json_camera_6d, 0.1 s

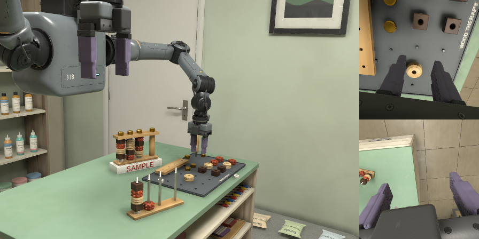R -141 -94 669, -4 98 20, -43 17 -89, 94. L 83 134 1519, -4 98 20, 83 14 -54, 41. Base. Camera 563, 4 -98 -20
{"right": {"position": [-0.141, -0.094, 0.669], "rotation": [0.902, 0.120, -0.415, -0.430, 0.167, -0.887], "gripper": 0.094}, "left": {"position": [0.083, 0.134, 1.519], "rotation": [0.561, -0.143, 0.816, 0.827, 0.141, -0.544], "gripper": 0.041}, "base": [0.000, 0.000, 0.000]}

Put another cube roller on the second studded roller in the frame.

{"right": {"position": [-0.141, -0.094, 0.669], "rotation": [0.902, 0.121, -0.415, -0.430, 0.166, -0.887], "gripper": 0.094}, "left": {"position": [0.101, 0.151, 1.558], "rotation": [0.539, -0.153, 0.828, 0.841, 0.143, -0.521], "gripper": 0.041}, "base": [0.000, 0.000, 0.000]}
